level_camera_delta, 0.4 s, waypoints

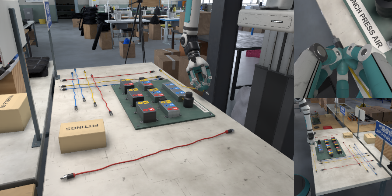R 263 373 1007, 21 77 -60, -25 64 72, 2, tips 0 -8 145, 9 -3 145, 7 7 145, -6 7 145, -9 -3 145. Base. Camera 437, 0 39 92, 100 0 0

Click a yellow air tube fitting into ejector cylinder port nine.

R500473500504502499503t500513491i479507485m486483485r514482484l521507485
